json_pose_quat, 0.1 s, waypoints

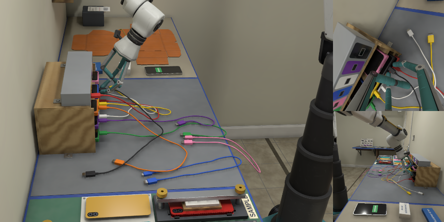R 617 -448 936, 51 -22 -83, -78 30 -56, 50, tips 0 53 154, 18 11 199, -18 10 198. Base. Camera 1068 763 1596, -44 -74 -50, -87 48 5
{"arm": {"position": [0.617, -0.448, 0.936], "rotation": [0.158, -0.539, 0.791, -0.244], "gripper": 0.050, "thumb": [0.000, 0.053, 0.154], "index": [0.018, 0.011, 0.199], "middle": [-0.018, 0.010, 0.198]}, "base": [0.000, 0.000, 0.000]}

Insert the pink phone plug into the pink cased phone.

{"arm": {"gripper": 0.047, "index": [0.016, 0.009, 0.200], "middle": [-0.016, 0.009, 0.199]}}
